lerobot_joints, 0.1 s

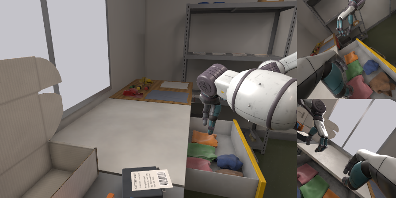R joints 48 56 -57 139 -3 -67 68, 575 -129 964, 44 9 -89, 88 16 45, 11, tips 22 44 152, 30 73 153, 6 78 154. L joints 72 44 -57 95 92 -72 -50, 681 137 920, 0 0 -100, -2 100 0, 60, tips 22 -18 153, 30 -99 154, 6 -98 154. Torso joints 505. Base. Camera 769 898 1273, 22 -92 -31, -97 -23 1
{"right_j1.pos": 47.9, "right_j2.pos": 56.5, "right_j3.pos": -56.5, "right_j4.pos": 139.3, "right_j5.pos": -3.0, "right_j6.pos": -66.9, "right_j7.pos": 68.2, "right_grip.pos": 9, "right_thumb_x.pos": 22.2, "right_thumb_y.pos": 44.1, "right_thumb_z.pos": 152.2, "right_index_x.pos": 29.6, "right_index_y.pos": 73.4, "right_index_z.pos": 153.5, "right_middle_x.pos": 5.9, "right_middle_y.pos": 77.5, "right_middle_z.pos": 154.2, "left_j1.pos": 71.8, "left_j2.pos": 43.9, "left_j3.pos": -56.7, "left_j4.pos": 95.0, "left_j5.pos": 91.9, "left_j6.pos": -71.9, "left_j7.pos": -49.9, "left_grip.pos": 50, "left_thumb_x.pos": 21.5, "left_thumb_y.pos": -18.2, "left_thumb_z.pos": 152.9, "left_index_x.pos": 29.9, "left_index_y.pos": -98.6, "left_index_z.pos": 154.5, "left_middle_x.pos": 5.7, "left_middle_y.pos": -98.2, "left_middle_z.pos": 154.4, "t1.pos": 505.2, "forward.pos": 0.0, "left.pos": 0.0, "turn_left.pos": 0.0}

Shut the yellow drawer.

{"right_j1.pos": 40.8, "right_j2.pos": 54.3, "right_j3.pos": -59.6, "right_j4.pos": 140.6, "right_j5.pos": -17.4, "right_j6.pos": -67.8, "right_j7.pos": 72.4, "right_grip.pos": 8, "right_thumb_x.pos": 22.2, "right_thumb_y.pos": 47.1, "right_thumb_z.pos": 151.2, "right_index_x.pos": 29.6, "right_index_y.pos": 71.4, "right_index_z.pos": 153.5, "right_middle_x.pos": 5.9, "right_middle_y.pos": 75.5, "right_middle_z.pos": 153.2, "left_j1.pos": 71.7, "left_j2.pos": 43.9, "left_j3.pos": -56.8, "left_j4.pos": 95.0, "left_j5.pos": 91.9, "left_j6.pos": -71.9, "left_j7.pos": -49.9, "left_grip.pos": 50, "left_thumb_x.pos": 21.8, "left_thumb_y.pos": -18.1, "left_thumb_z.pos": 152.7, "left_index_x.pos": 30.0, "left_index_y.pos": -98.7, "left_index_z.pos": 154.2, "left_middle_x.pos": 5.7, "left_middle_y.pos": -98.5, "left_middle_z.pos": 154.1, "t1.pos": 505.9, "forward.pos": 0.1, "left.pos": 0.0, "turn_left.pos": 0.0}
